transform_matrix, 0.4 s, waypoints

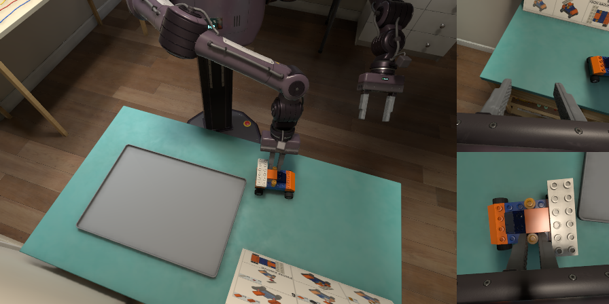R 537 92 75, 34 -11 -94, -32 -95 -1, 14. L 493 394 201, 73 -24 -64, -31 -95 1, 60. Base. Camera 883 -130 807, -50 10 -86, 20 98 0
right matrix: 0.887 -0.317 0.336 0.537 -0.299 -0.948 -0.105 0.092 0.352 -0.007 -0.936 0.075; gripper: 0.014
left matrix: 0.610 -0.311 0.728 0.493 -0.195 -0.950 -0.243 0.394 0.768 0.006 -0.641 0.201; gripper: 0.060
base: 0.000 0.000 0.000

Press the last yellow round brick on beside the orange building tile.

right matrix: 0.892 -0.316 0.324 0.538 -0.297 -0.949 -0.109 0.092 0.341 0.001 -0.940 0.075; gripper: 0.024
left matrix: 0.614 -0.310 0.726 0.494 -0.201 -0.951 -0.235 0.394 0.764 -0.002 -0.646 0.201
